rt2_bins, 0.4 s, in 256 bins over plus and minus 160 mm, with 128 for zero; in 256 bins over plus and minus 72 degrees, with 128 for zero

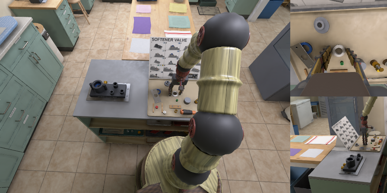R 480 -210 27, -1 0 -100, -36 -93 0, 58. Camera 42 167 862, 49 -17 -86, -32 -95 0

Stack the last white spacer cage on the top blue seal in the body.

0 127 128 128 128 128 128 173
